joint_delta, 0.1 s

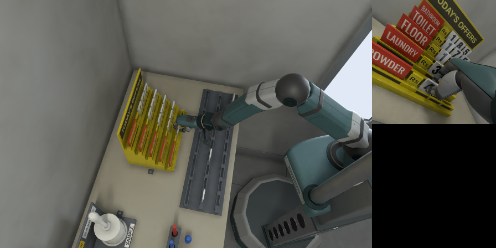R joints -58 53 102 -31 3, 386 559 50, 14 28 -95, 54 78 31, 0, tips 15 37 123, 16 58 125, 7 45 63. Torso joints 703. Base. Camera -200 691 1245, 45 -13 -88, -22 -98 3

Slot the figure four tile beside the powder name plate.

R500497501502500509t500492500i499505500m500499504 B500500500
